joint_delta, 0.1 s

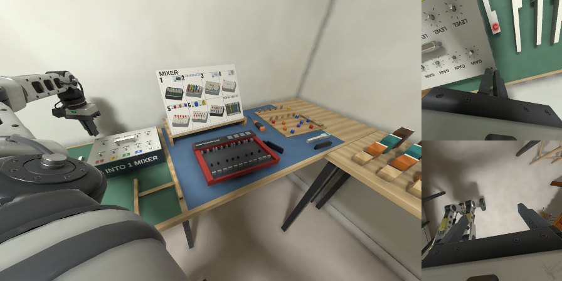R joints 33 101 -11 119 -71 104 -153, 294 -406 249, 0 0 -100, 0 -100 0, 110. L joints 51 104 -70 49 -72 83 160, 165 760 123, 0 0 -100, -57 82 0, 8. Torso joints 392. Base. Head 40 37. Camera 106 56 459, 61 51 -61, 64 -77 0

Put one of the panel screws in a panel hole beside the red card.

R499499502500500501501500 L500497485502509488500492 B500500500
